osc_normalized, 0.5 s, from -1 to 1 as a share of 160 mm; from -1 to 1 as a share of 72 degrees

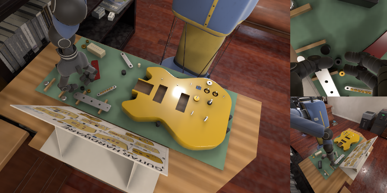R 890 -203 28, -1 0 -100, -98 20 1, 21, tips 0 -22 159, 15 21 160, -15 21 160. Base. Camera 1154 244 716, -47 -24 -85, -56 82 8

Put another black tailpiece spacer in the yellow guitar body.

[0.001, 0.007, -0.033, 0.000, 0.000, 0.000, 0.73, 0.000, 0.000, 0.000, 0.000, 0.000, 0.000, 0.000, 0.000, 0.000, 0.000, 0.000, 0.000]
